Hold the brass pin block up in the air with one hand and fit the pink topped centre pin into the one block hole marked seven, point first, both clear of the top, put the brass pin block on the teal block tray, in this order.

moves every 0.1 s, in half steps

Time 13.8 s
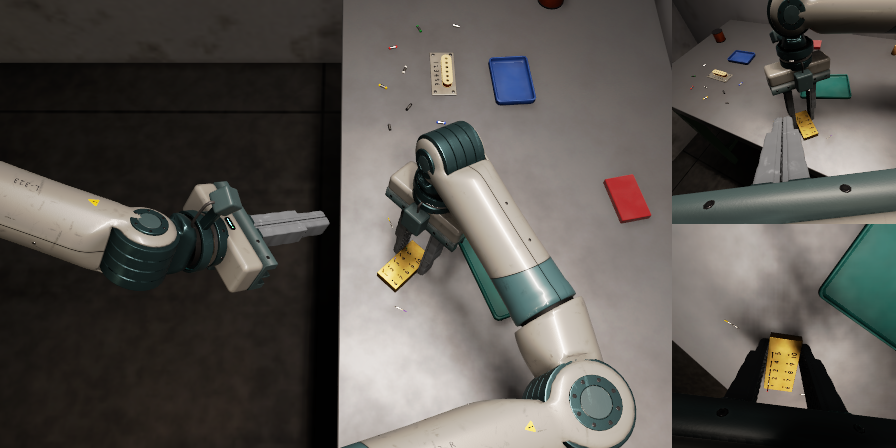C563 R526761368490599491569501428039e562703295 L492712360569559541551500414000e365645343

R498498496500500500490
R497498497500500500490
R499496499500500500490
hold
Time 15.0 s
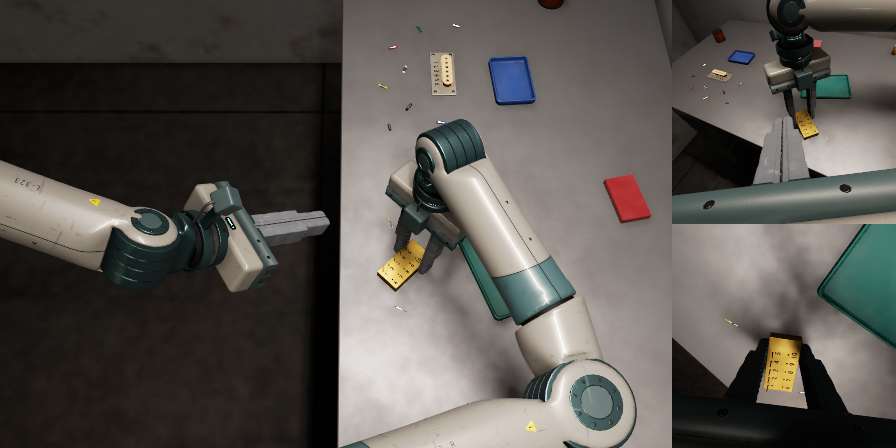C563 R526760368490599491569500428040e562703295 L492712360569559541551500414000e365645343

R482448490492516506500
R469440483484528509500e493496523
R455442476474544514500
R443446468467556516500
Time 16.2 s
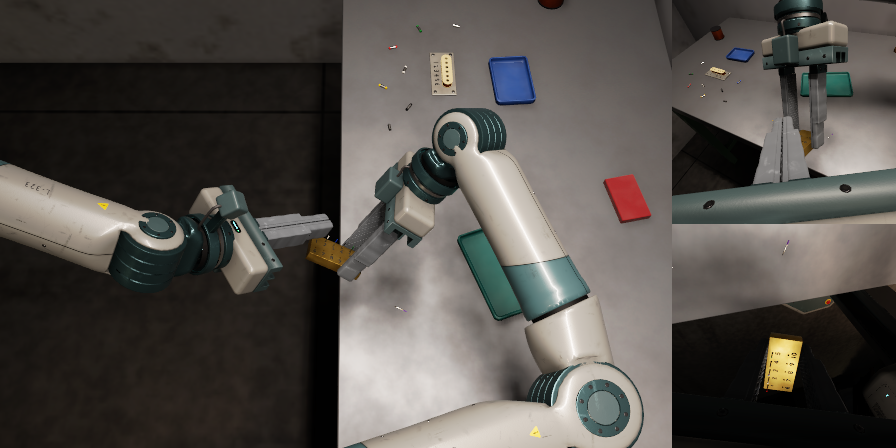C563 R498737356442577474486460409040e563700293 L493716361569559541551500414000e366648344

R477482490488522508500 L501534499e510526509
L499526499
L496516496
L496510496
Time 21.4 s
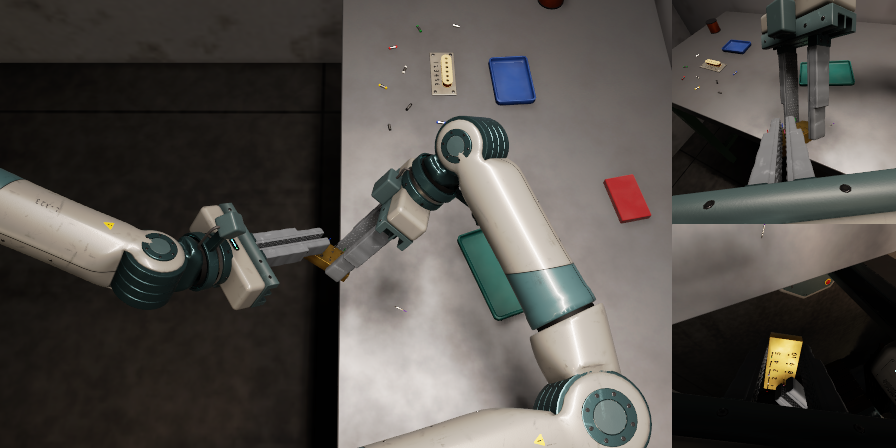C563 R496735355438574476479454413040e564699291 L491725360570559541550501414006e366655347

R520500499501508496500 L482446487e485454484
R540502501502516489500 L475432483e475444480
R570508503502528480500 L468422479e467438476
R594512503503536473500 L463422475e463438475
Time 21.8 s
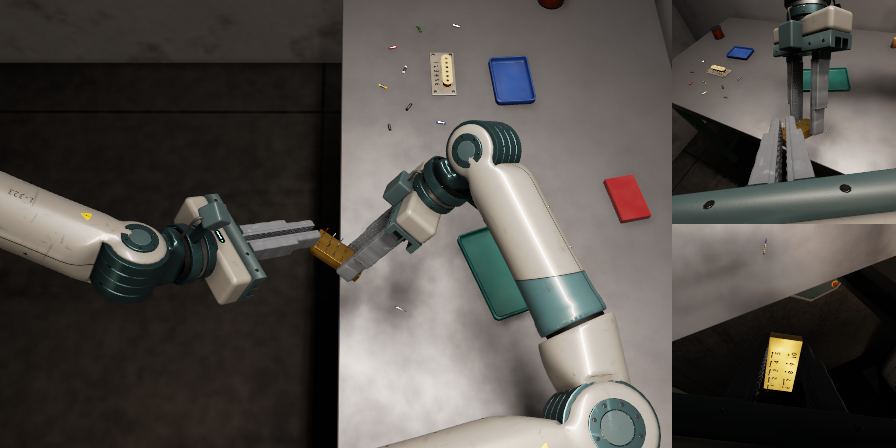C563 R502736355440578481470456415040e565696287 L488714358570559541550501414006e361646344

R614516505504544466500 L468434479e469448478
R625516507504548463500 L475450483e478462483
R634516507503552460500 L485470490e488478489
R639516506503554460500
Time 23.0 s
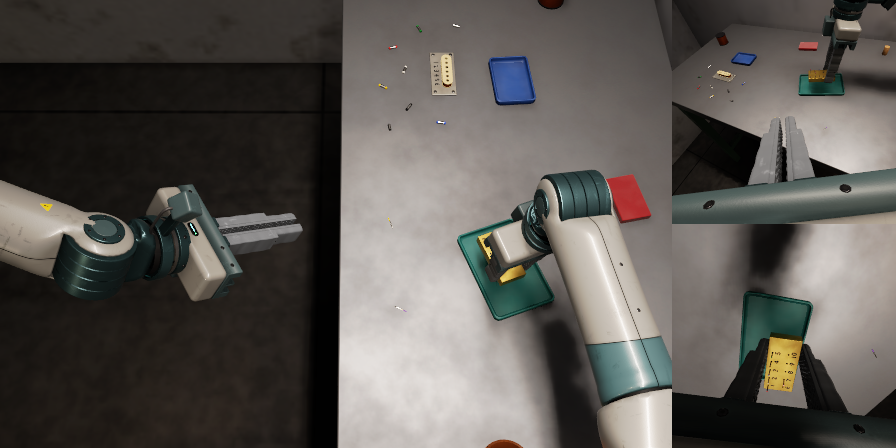C563 R560750358493599513406498466040e567679264 L483705355570559541550501413006e356638341

R506538500e502512504
R499526499e500504506
R497510497500500500500e500502506
hold
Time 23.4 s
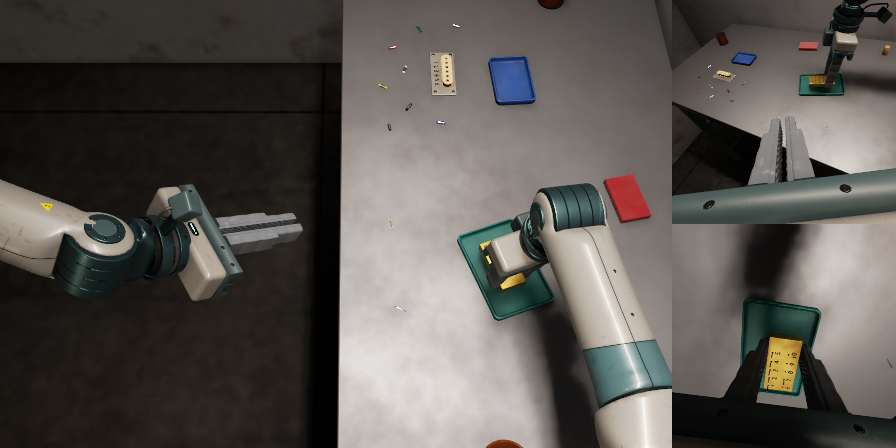C563 R561756358494599513406499467040e567680264 L483705355570559541550501413006e356638341

hold
hold
hold
R501500499501500499500
R503506500
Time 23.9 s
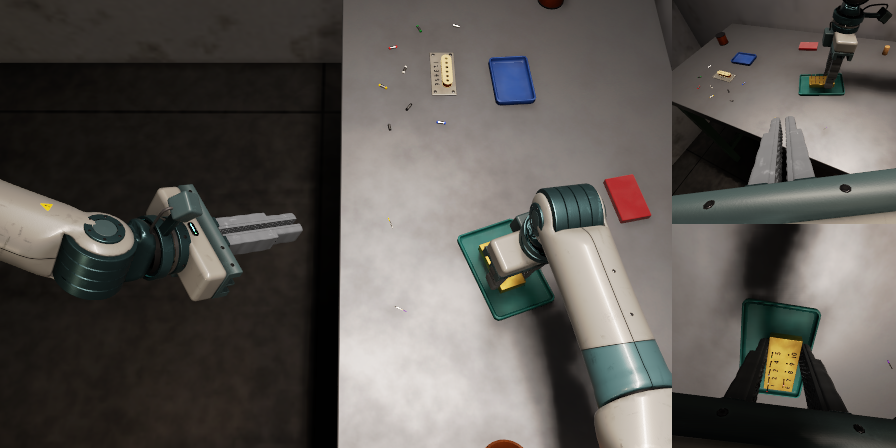C563 R561756358495599513406499467040e567680264 L483705355570559541550501413006e356638341

R506512500
R506514500
R503512500
R500508500
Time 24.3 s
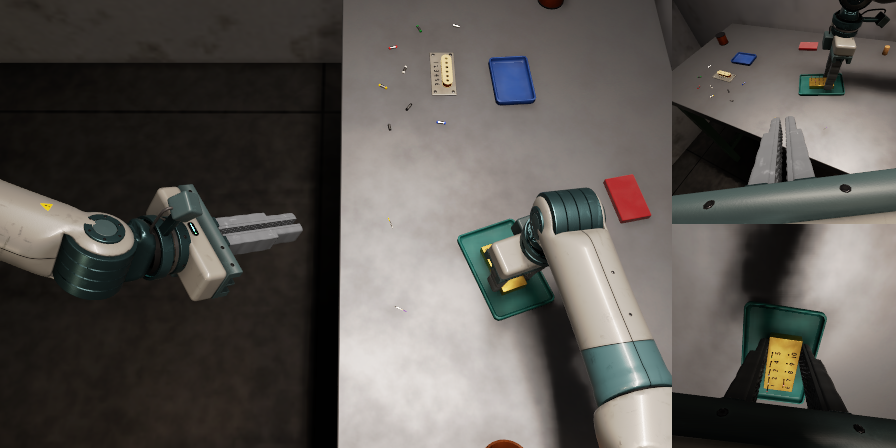C563 R562759358495599513406500467040e567681265 L483705355570559541550501413006e356638341

R499504499
R497502497
hold
hold
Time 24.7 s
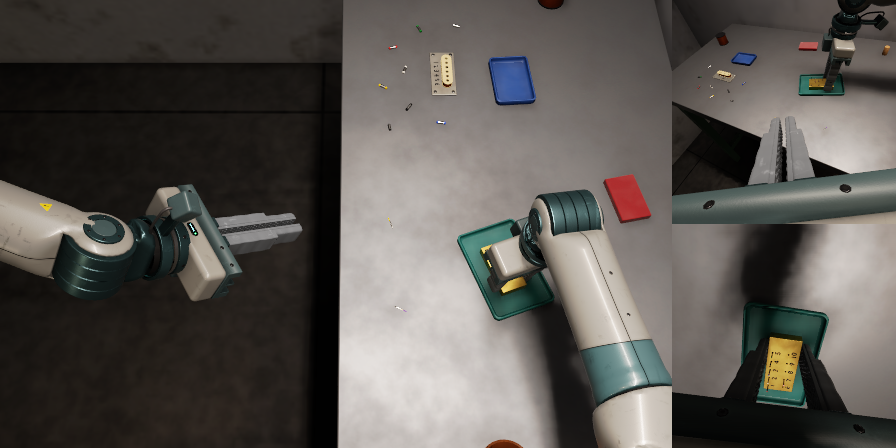C563 R562760358495599513406500467040e567681265 L483705355570559541550501413006e356637341

R499496499
hold
hold
hold
R499494499
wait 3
R497494497500500500514
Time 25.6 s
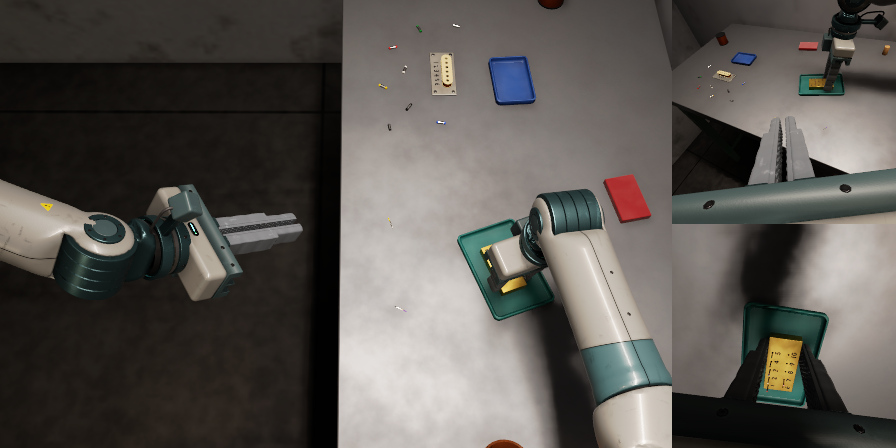C563 R562760358495599513406500467040e567681265 L483705355570559541550501413006e356638341

R497498497
hold
hold
hold
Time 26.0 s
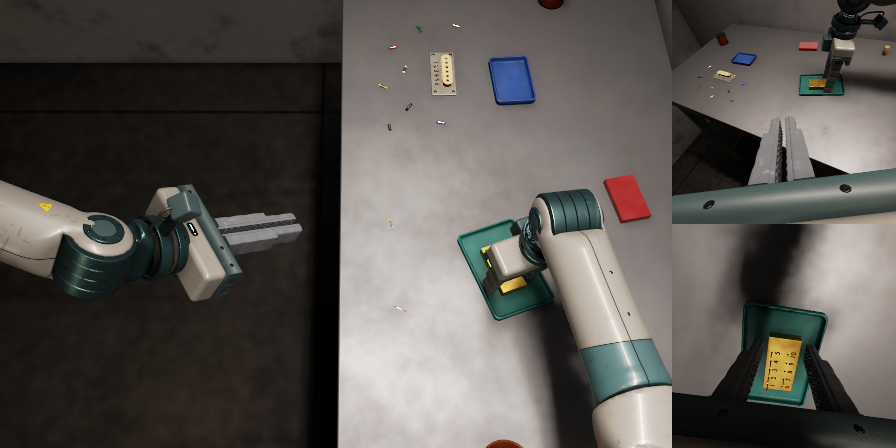C563 R562760358495599513406500467054e567681265 L483705355570559541550501413006e356638341

hold
hold
R498490496 L497498497500500500540
R500480494 L497498497500500500540
R502456491 L497498497500500500535
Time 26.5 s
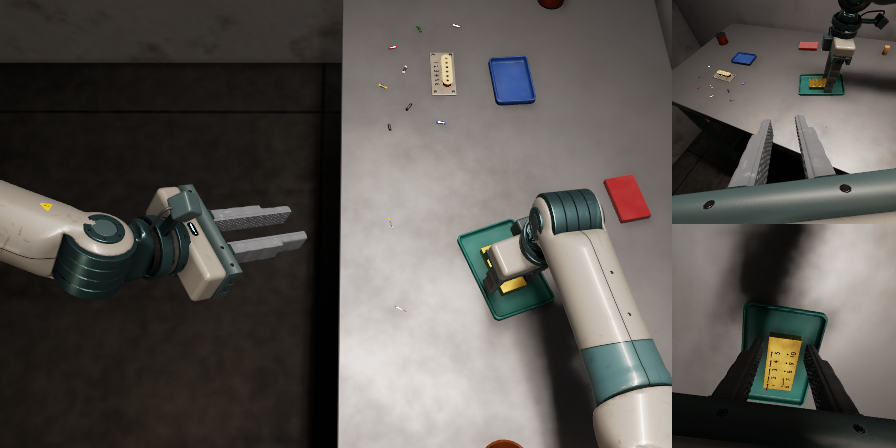C563 R562759358495599513406500467054e567681265 L483705355570559541550501413045e356638341

R502430489
R503400484
R502384483
R503398484
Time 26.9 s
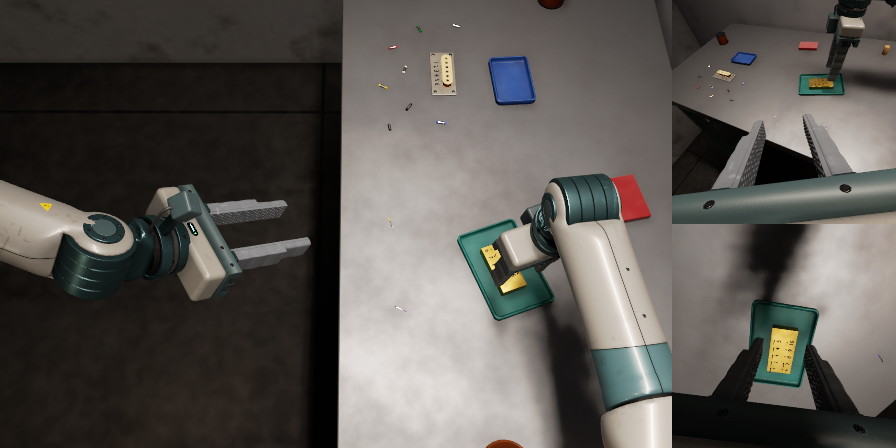C563 R563745356495599513406500467054e567678262 L483705355570559541550501413050e356637341

R502426489
R501460493
hold
hold
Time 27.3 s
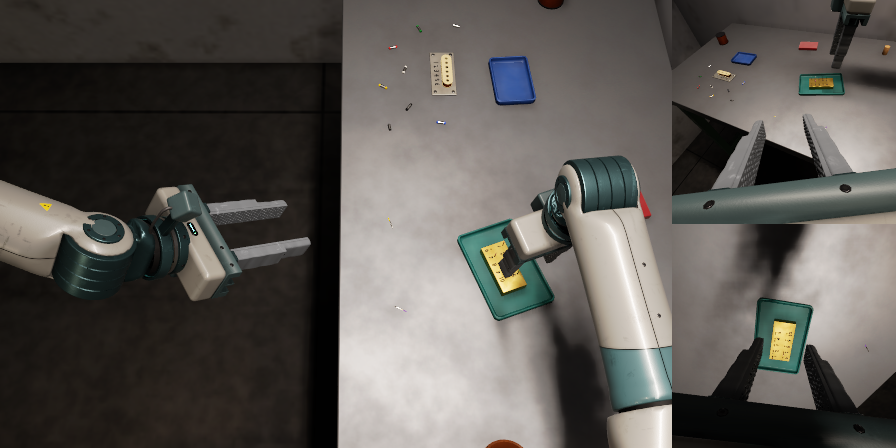C563 R563736355495599513406500467054e567677261 L483705355570559541550501413050e356638341

hold
hold
hold
hold
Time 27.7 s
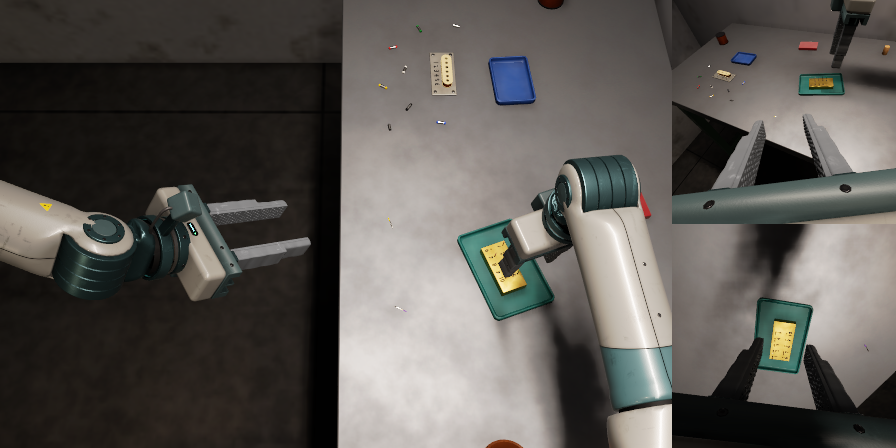C563 R563736355495599513406500467054e567677261 L483705355570559541550501413050e356638341

hold
hold
hold
hold
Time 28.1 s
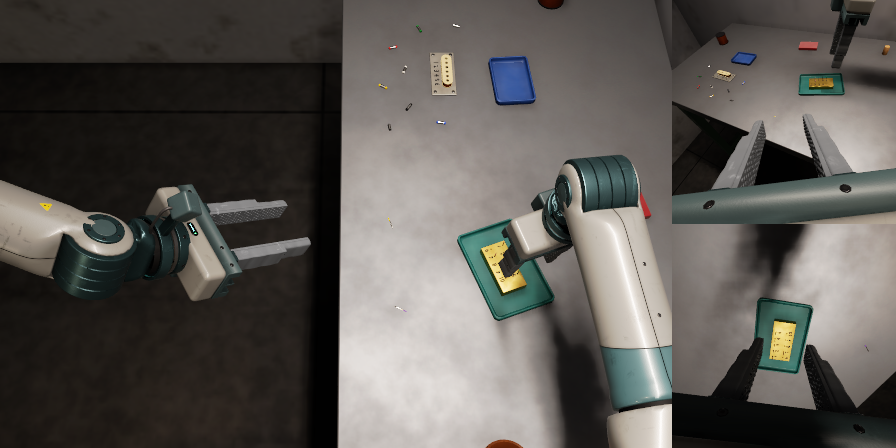C563 R563736355495599513406500467054e567677261 L483705355570559541550501413050e356638341

done
